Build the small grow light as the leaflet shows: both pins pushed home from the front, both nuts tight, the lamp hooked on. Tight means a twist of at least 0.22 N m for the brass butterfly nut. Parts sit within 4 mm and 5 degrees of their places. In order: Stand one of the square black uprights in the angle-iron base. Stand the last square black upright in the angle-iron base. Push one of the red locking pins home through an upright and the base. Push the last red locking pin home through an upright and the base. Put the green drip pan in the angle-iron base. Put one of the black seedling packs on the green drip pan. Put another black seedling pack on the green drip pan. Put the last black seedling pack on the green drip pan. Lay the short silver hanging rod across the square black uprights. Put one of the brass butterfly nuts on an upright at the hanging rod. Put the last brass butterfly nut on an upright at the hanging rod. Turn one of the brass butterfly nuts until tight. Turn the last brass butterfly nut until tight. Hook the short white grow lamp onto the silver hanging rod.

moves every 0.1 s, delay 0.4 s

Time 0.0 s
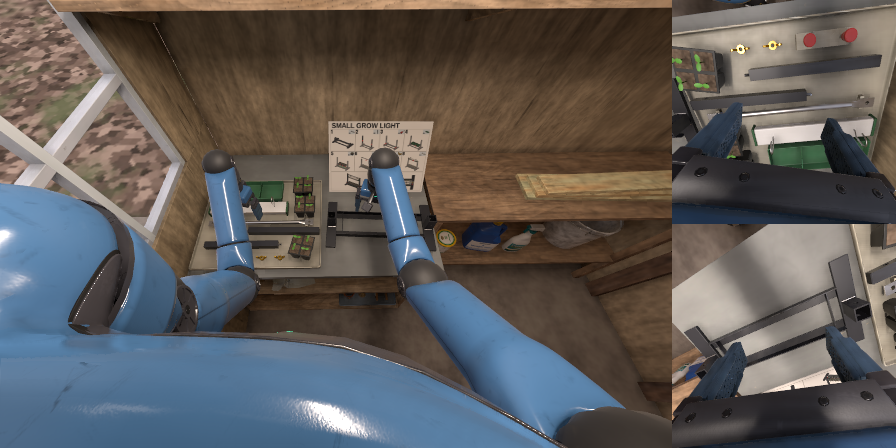C560 R531680365500600500404500527094e545628287 L424680363500600500404500527094e443645290

hold
R505499495501500500500
R514498488502501499500
R525497479504502498500
R533496472505503498500
R538496466505503498500
R539496464505503498500
R539496464504503498500
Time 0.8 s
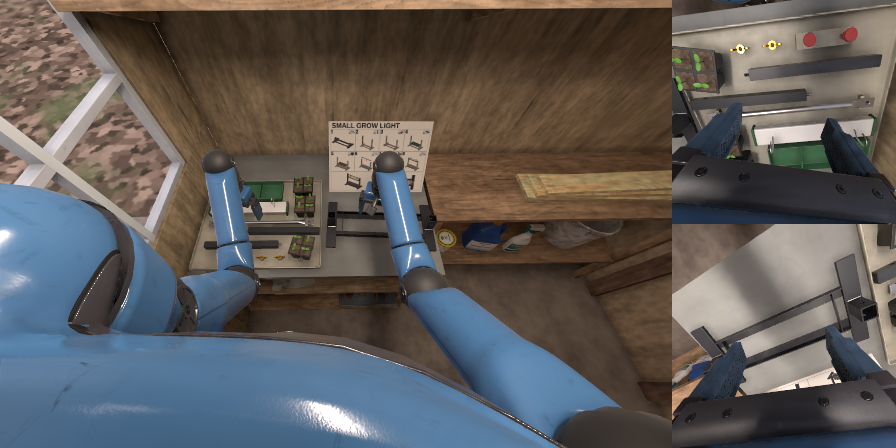C560 R536679362501600502404500528094e547631283 L424680363500600500404500527094e443645289

R538496465504502498500
R538497464503501499500
R538497464503501499500
R539496464503502499500
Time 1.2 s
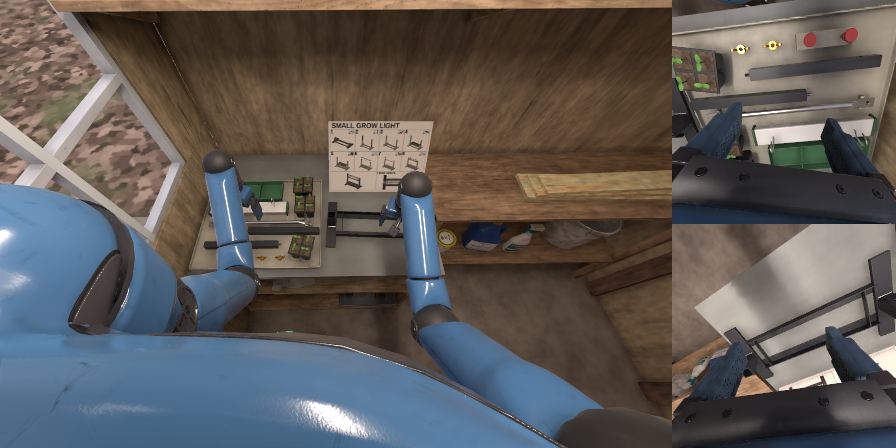C560 R552677347504599511405500532094e553642267 L424680363500600500404500527094e443645290

R539496464502502499500
R538497464502501499500
R538497464502501499500
R538497464502501499500
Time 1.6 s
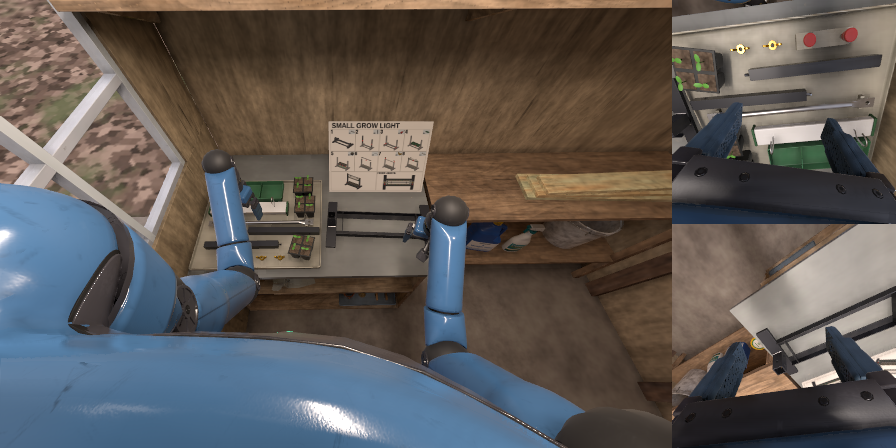C560 R569676331505599516406499534094e558649251 L424680363500600500404500527094e443645289

R539497464503501499500
R539497465503501499500
R539497465502501499500
R539497464503501498500
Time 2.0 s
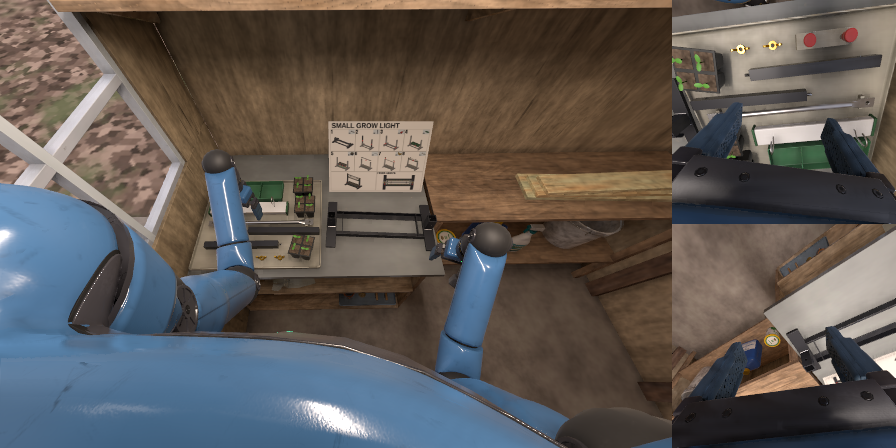C560 R586674316506598520407499536094e559652237 L424680363500600500404500527094e443645290

R539497464503502498500
R538497464504502498500
R538498464505502497500
R536497465505503496500
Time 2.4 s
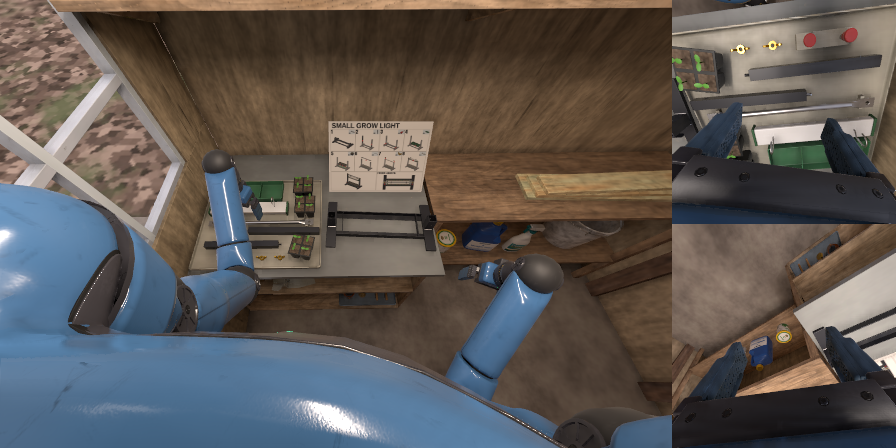C560 R603673300507597525407497537094e557652228 L424680363500600500404500527094e443645290

R533497466505503495500
R526498471505503496500
R519499478504503496500
R511499487503502497500
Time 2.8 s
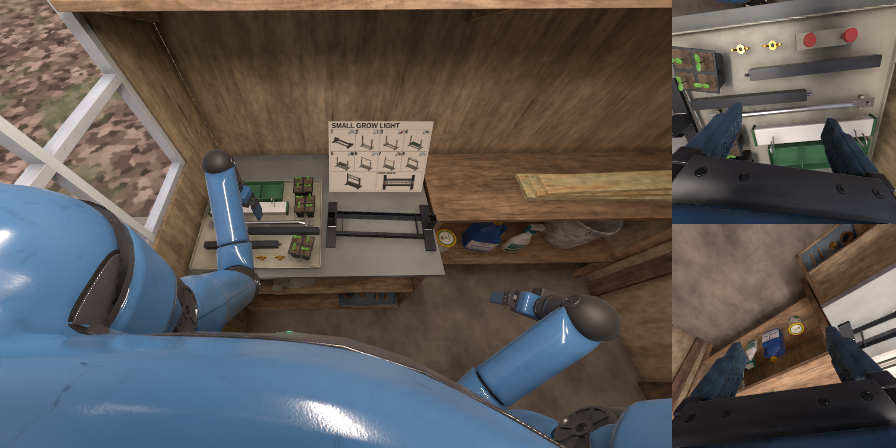C560 R619671284511594532408498540094e554652225 L424680363500600500404500527094e443645290

hold
hold
hold
hold
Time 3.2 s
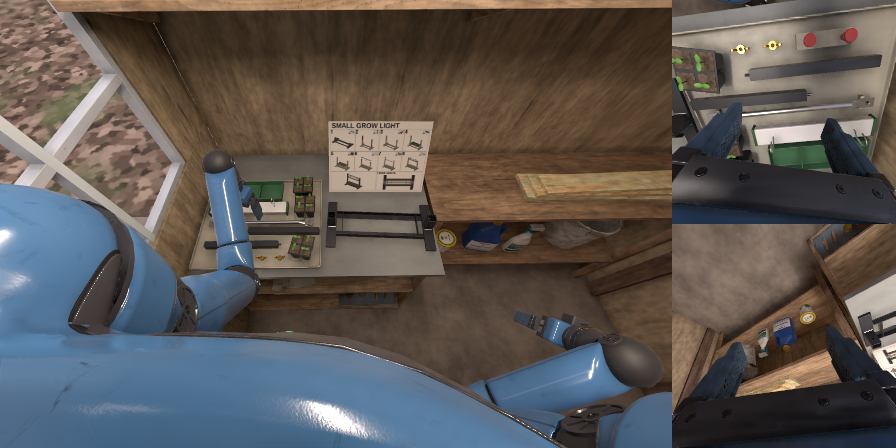C560 R629670273518591538410500543094e552652225 L424680363500600500404500527094e443645290

B501499499
B505492492
B511481480
R504502500 B518468468
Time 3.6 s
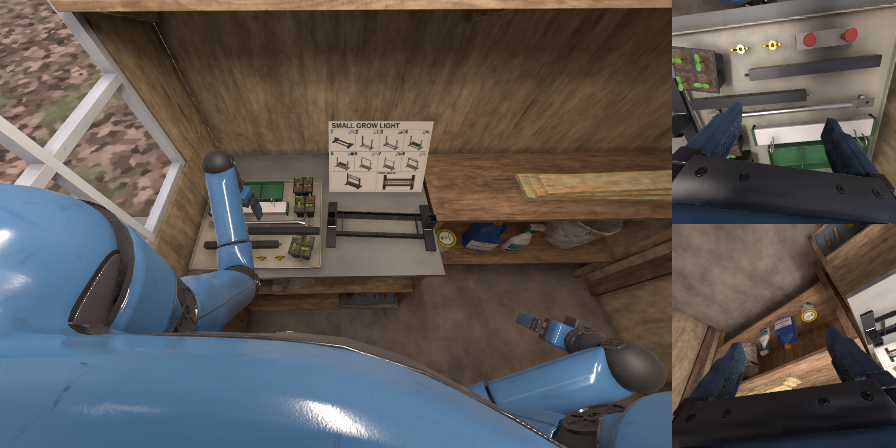C560 R630670272518591538410500543094e552652224 L424680363500600500404500527094e443645290

L507498501 B523458459
B526452452
B527450449
B527452451
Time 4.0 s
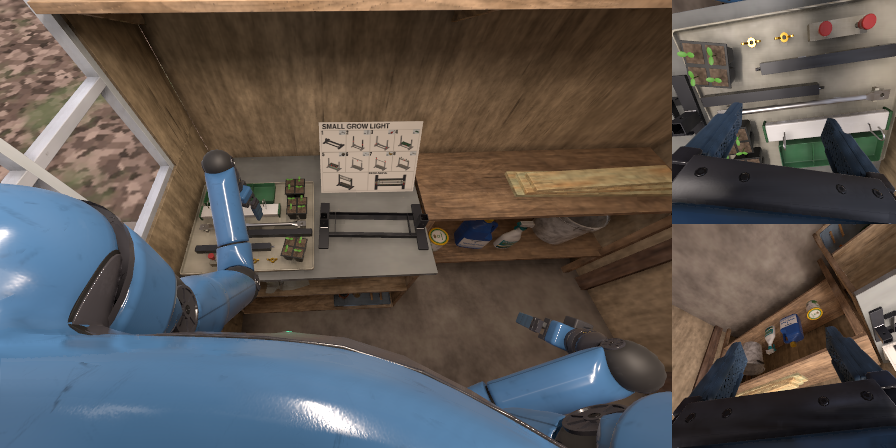C560 R631669272519590538410501543094e553652225 L425680364501600500404501527094e444645289

B524457456
B518466464
B512477476
B506489488
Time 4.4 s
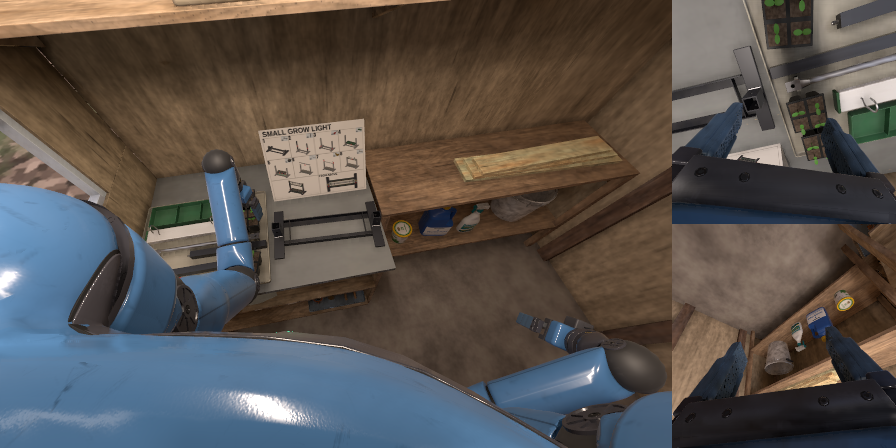C560 R629671271518591538410500544094e547652224 L423680363500600500404500527094e437645286

hold
hold
hold
hold
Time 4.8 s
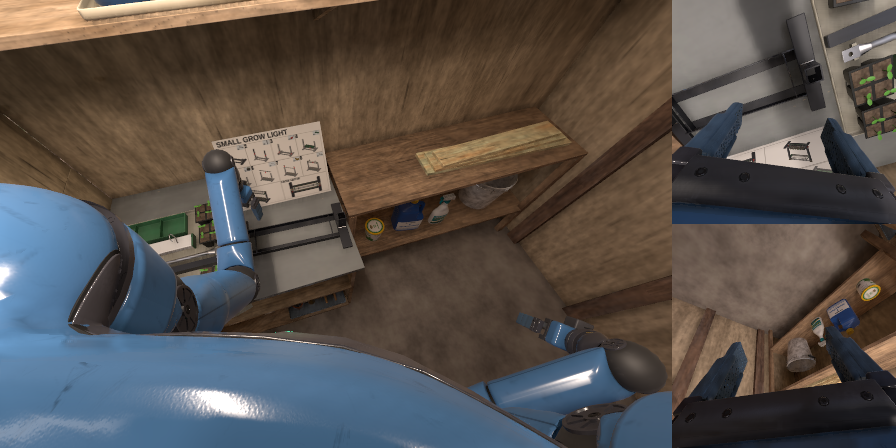C560 R629671272518591538410499543094e549652224 L423680363499600500404499527094e440645289

hold
hold
hold
hold
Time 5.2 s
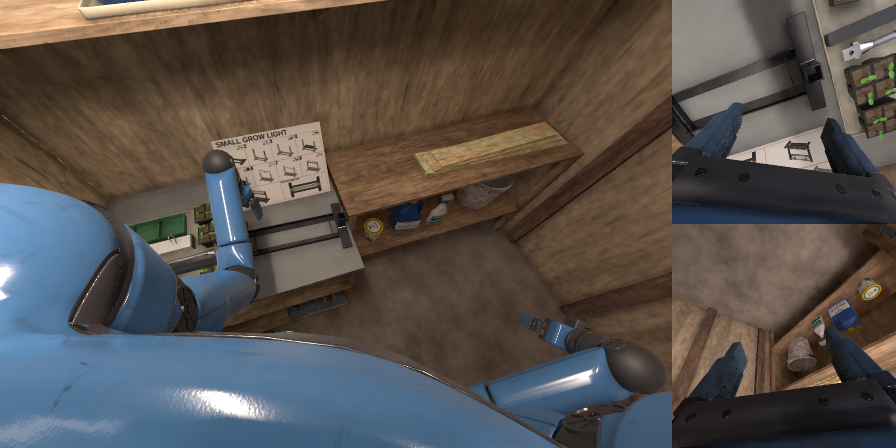C560 R631670272519590538410500543094e553652225 L424680363500600500404500527094e444645290

hold
R499500500 L499502500
R500507500e500507500 L500507500e500507500
R501516500e500516500 L501514500e500516500
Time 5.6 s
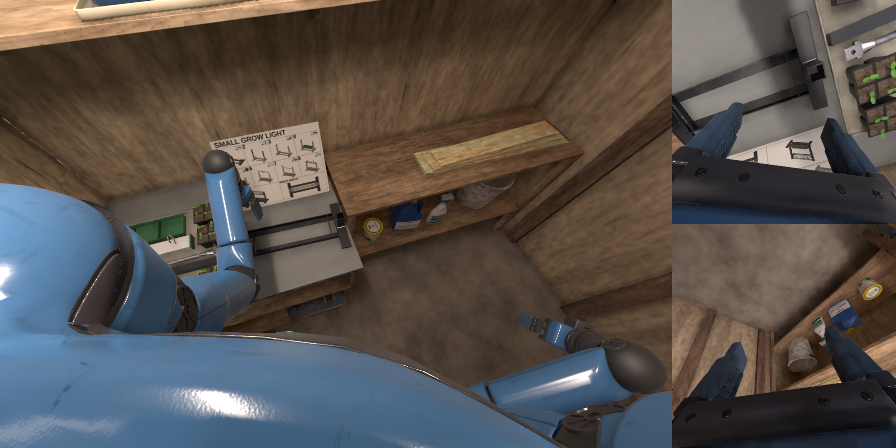C560 R630671272518591538410500543094e551652225 L423680363500600500404500527094e442645289

R501522500e499521500 L501521500e500521500
R500525500e498521499 L500525500e500521499
R499524500e498520499 L500524500e500521499
R499521500e499520500 L499521500e500520500
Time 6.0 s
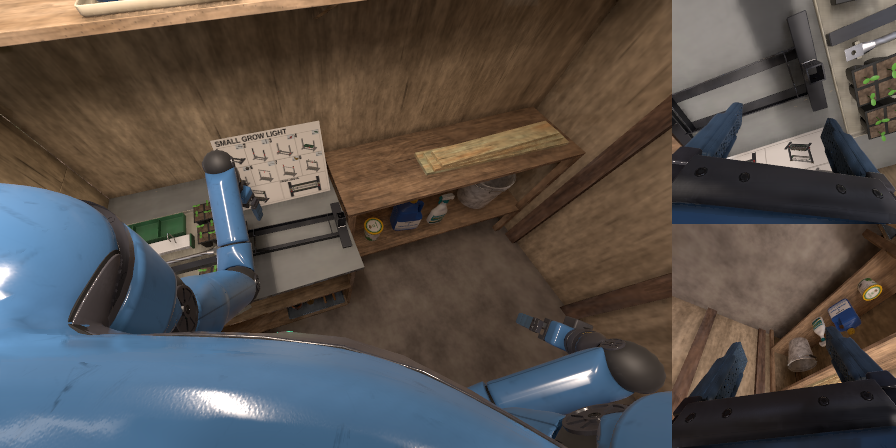C560 R630671272518591538410500543094e552651225 L424680363500600500404500527094e443644290

R500518500e501520500 L500518500e500520500
R500512499e503520501 L500512500e500519502
hold
R501500500 L500500500
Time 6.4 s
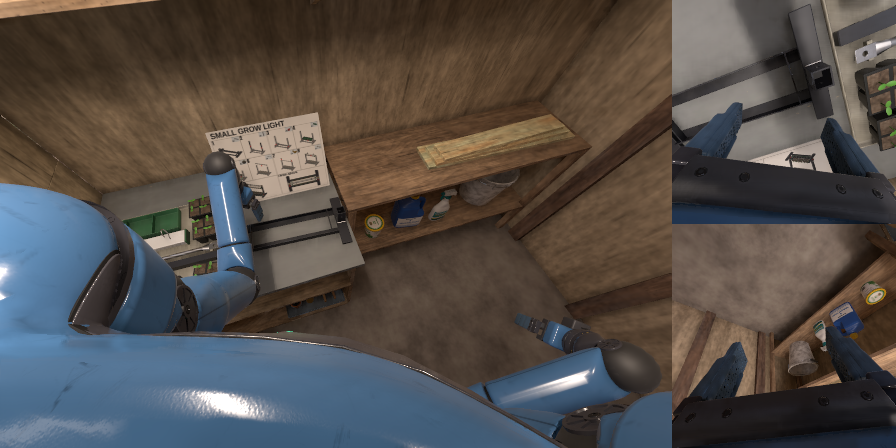C560 R630672272518591538410500544094e551651224 L424682363500600500404500527094e443644289

hold
hold
hold
L498501499501497500460
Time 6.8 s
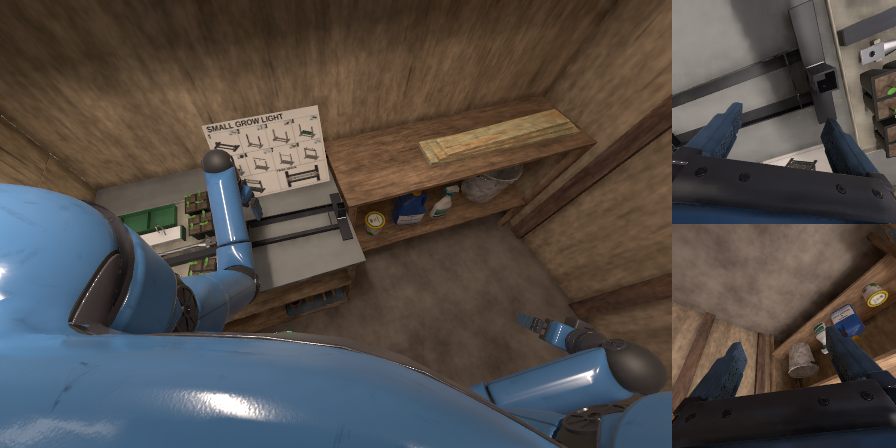C560 R630670272518591538410500543094e552652224 L424679363500600500404500527094e443645290

L496503497502494501460
L492504495502490502460
L488505494503486502500
L484505492504484502460
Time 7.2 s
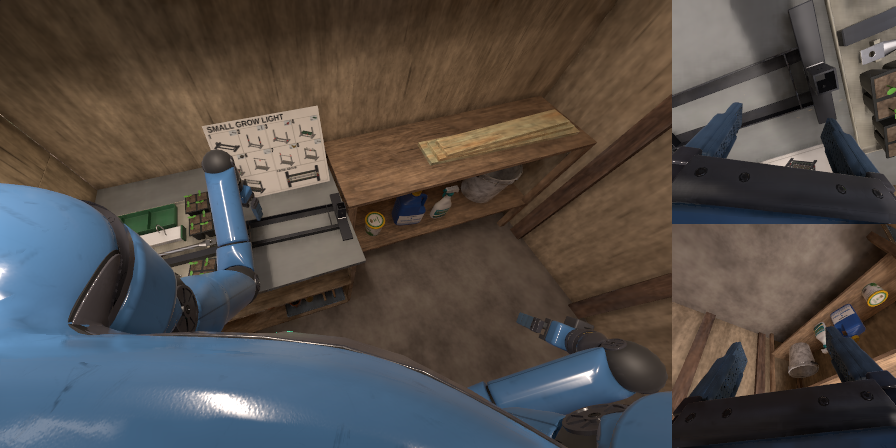C560 R630670272518591538410500543094e552652225 L424680363500600500404500527094e443645290

L481505490504483502460
L479504488504482502500
L477503487503482502500
L476503486503482502500
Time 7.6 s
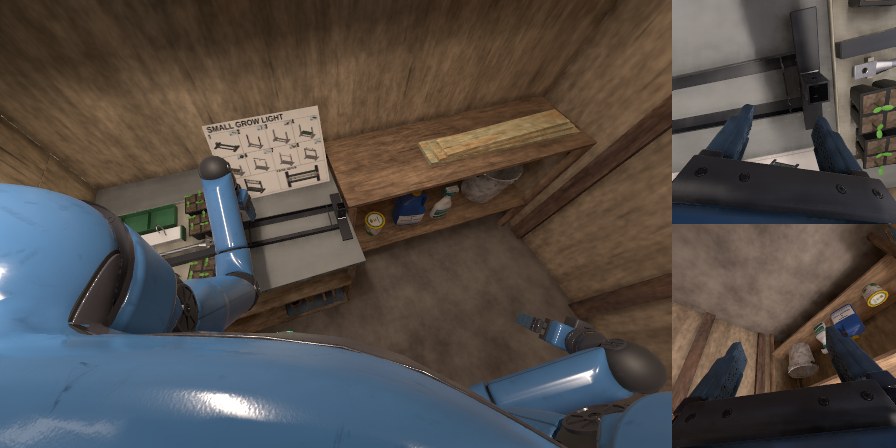C560 R630670272518591538410500543094e552652225 L419682361497600504400497509063e443646286

L474502485503482502500
L472501483502482502500
L470499482502483502500
L468499481502483502500
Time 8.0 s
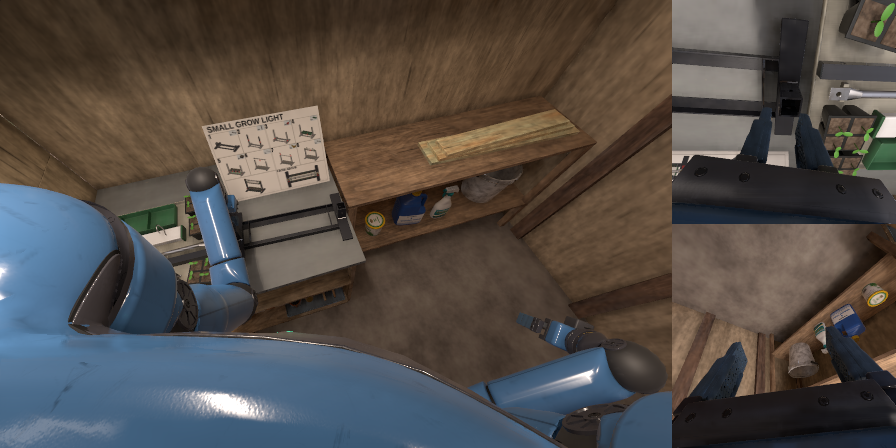C560 R630670272518591538410500543094e552652225 L410684356493599508402494481030e442648280

L468499480502482502500
L467498479502482502500
L466497479502482502500
L465496478502482501500
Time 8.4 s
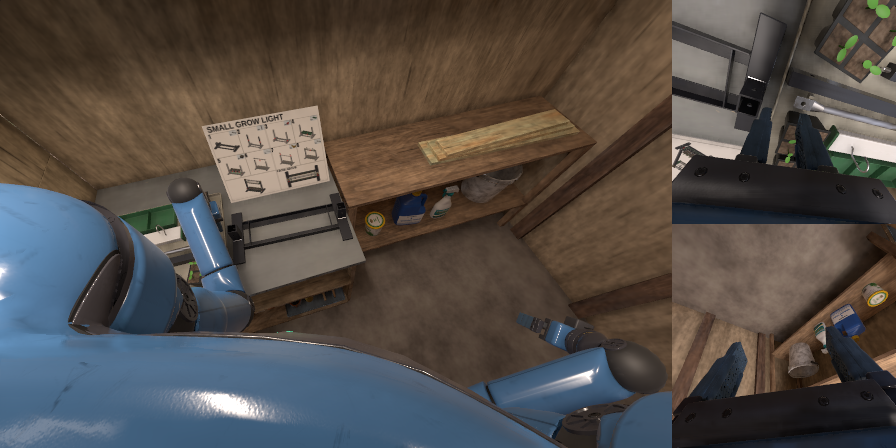C560 R630670272518591538410500543094e552652225 L397684348488599509411493455030e441649276

L465495478501482501500
L465496478501482501500
L466496478501482501500
L466495477501482501500
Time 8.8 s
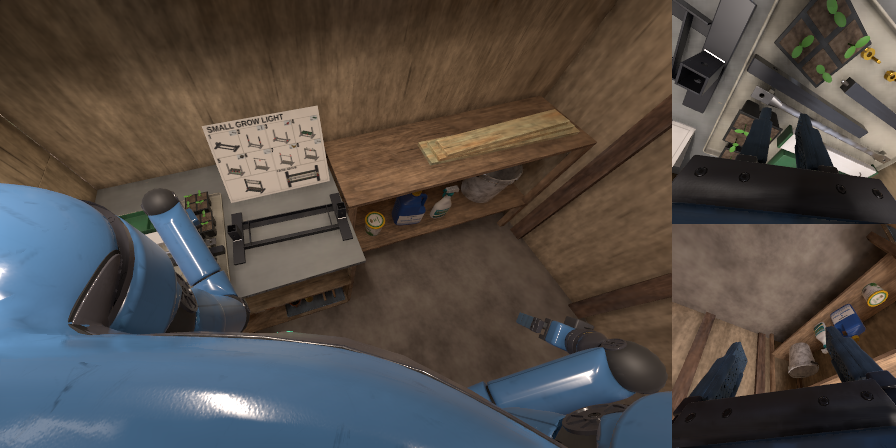C560 R630670272518591538410500543094e552652225 L382683339483598508427493432030e439649273

L467495477501482501500
L468497478501482501500
L469497479501482502500
L471498480501482501500
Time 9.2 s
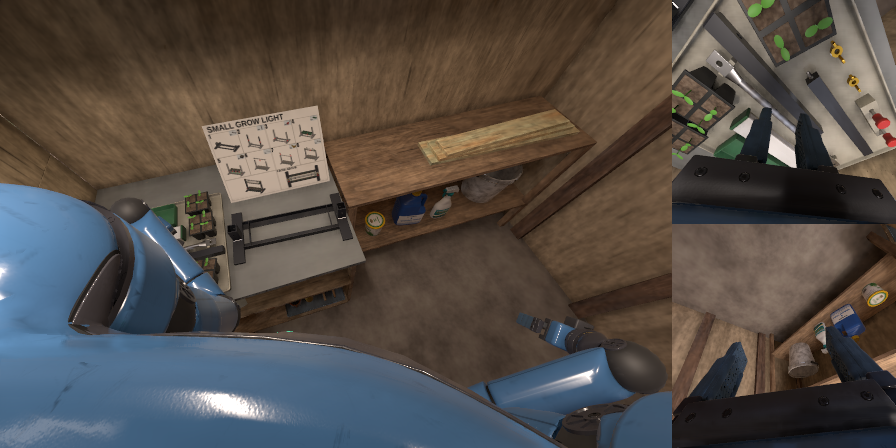C560 R630670272518591538410500543094e552652225 L366681329480598505449494414030e434649273

L473500482501482501500
L476503483501482501500
L478504484501482502500
R500500500 L480507486501482502500
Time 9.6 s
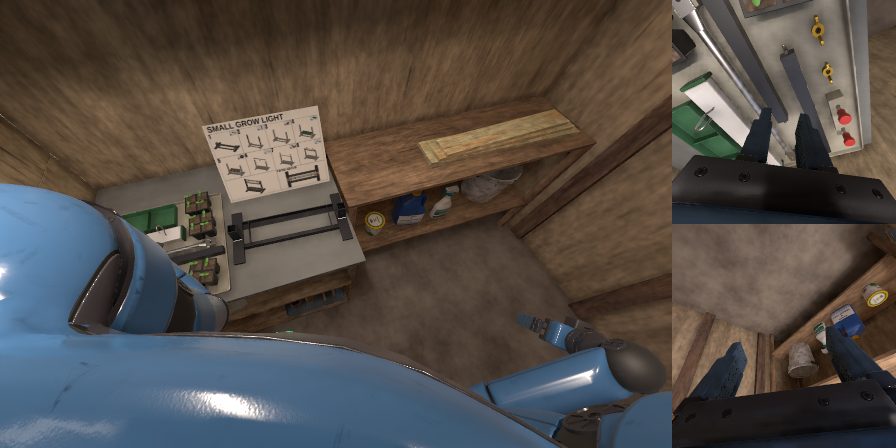C560 R630670272518591538410500543094e552652225 L352680319478598501475495403030e428647273

L484511489502483502500
L488513492502484502500
L491514494501486502500
L494511497500490501500
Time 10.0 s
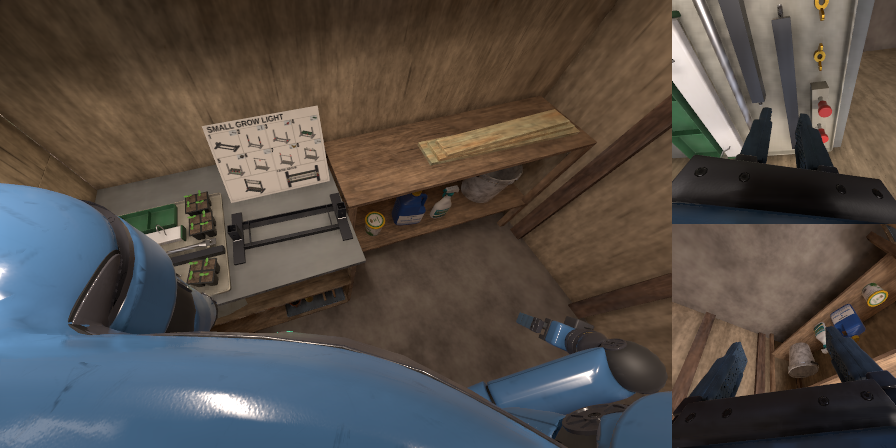C560 R630670272518591538410500543094e552652225 L342681312477597496503497400030e422645274

L497508499500493501500
L499504500
hold
hold
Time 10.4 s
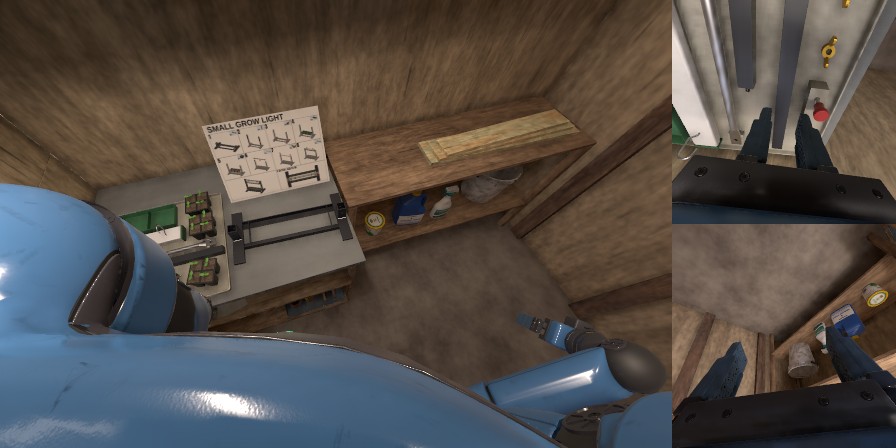C560 R630670272518591538410500543094e552652225 L336687308476597493526499403030e419644274

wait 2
L498511499
L496523499501500500500
L495528499
L494529499
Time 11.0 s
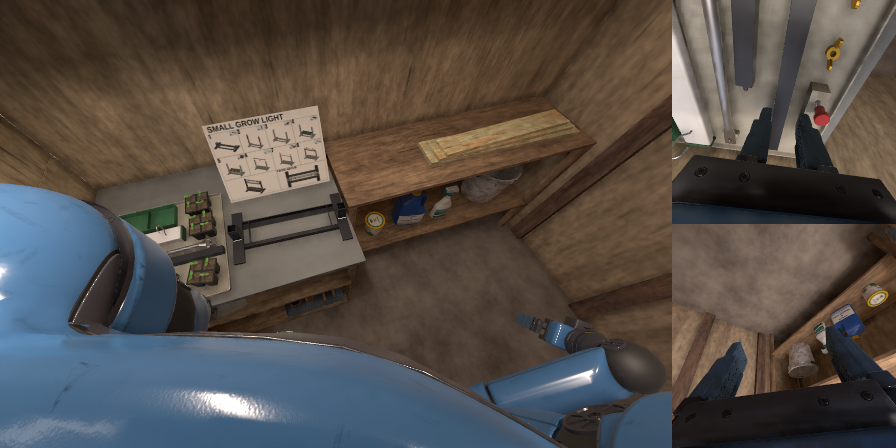C560 R630670272518591538410500543094e552652225 L336689308475597492530500405030e419644274

L493528499
L493525499
L495520498
L497515498
